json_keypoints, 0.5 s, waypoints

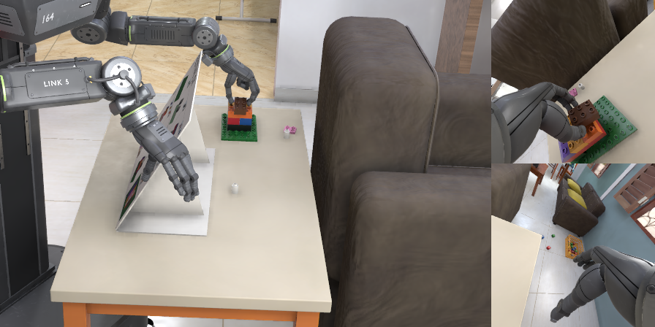R 520 -227 242, 0 0 -100, 100 0 0, 81, tips 13 -10 103, 18 89 104, 3 90 105, -11 90 102, -24 88 86. L 271 499 91, 0 0 -100, -88 -47 0, 33, tips 12 -17 104, 20 -63 105, 5 -63 104, -9 -36 48, -18 -35 43. Base. Camera 1198 -1279 923, -40 80 -45, 88 47 5
{"right": {"points": [520.3, -227.2, 362.1, 469.8, -227.2, 242.2, 570.4, -227.2, 242.0], "thumb": [12.5, -10.4, 103.3], "index": [17.7, 89.0, 104.3], "middle": [3.3, 89.6, 105.3], "ring": [-10.5, 89.9, 102.2], "little": [-23.7, 87.8, 85.8]}, "left": {"points": [271.3, 498.4, 210.5, 247.4, 486.1, 90.5, 294.4, 511.2, 90.5], "thumb": [12.2, -16.9, 104.1], "index": [20.3, -62.9, 104.7], "middle": [5.1, -62.5, 104.2], "ring": [-8.8, -35.7, 47.5], "little": [-18.2, -34.9, 43.1]}, "base": [0.0, 0.0, 0.000]}

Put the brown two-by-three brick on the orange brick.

{"right": {"points": [520.2, -227.2, 361.6, 469.8, -227.2, 241.6, 570.4, -227.1, 241.5]}, "left": {"points": [272.2, 497.8, 225.2, 244.7, 483.5, 105.1, 299.4, 513.6, 105.2], "thumb": [12.3, -10.7, 104.4], "index": [20.3, -66.3, 105.0], "middle": [5.1, -66.3, 104.7], "ring": [-8.3, -33.5, 53.2], "little": [-18.2, -33.4, 47.2]}}
